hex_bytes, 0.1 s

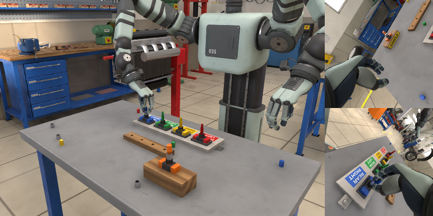R -64 349 951, 0 100 0, 76 0 -65, 6, tips 12 31 104, 20 49 105, 6 50 105, -8 35 48. L 288 258 604, 0 100 1, 84 -1 54, 22, tips 12 -22 105, 20 -56 105, 5 -56 105, -9 -34 55. Base. Camera 411, 0 34 94, 100 0 0

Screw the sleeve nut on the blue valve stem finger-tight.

8047FF7FF7FD804AA4FFF800800800800800800800800800800800800800800800800800800BC1800800800800800800800800800800800800800800800
